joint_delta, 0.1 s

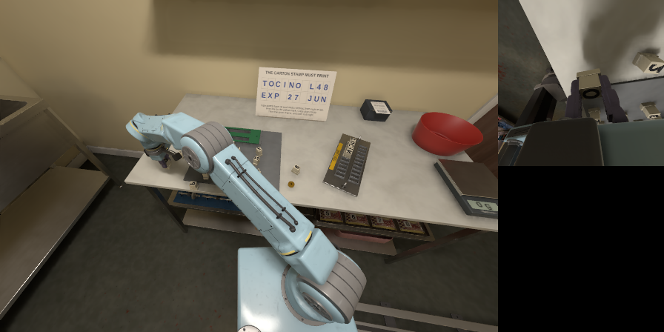R joints -46 59 9 54 -31 79 -49, 504 518 874, 0 1 -100, 99 -16 0, 25. Torso joints 468. Base. Camera 16 182 1450, 63 -2 -78, -4 -100 0

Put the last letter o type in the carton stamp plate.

R532430494608526452556475 B500500500
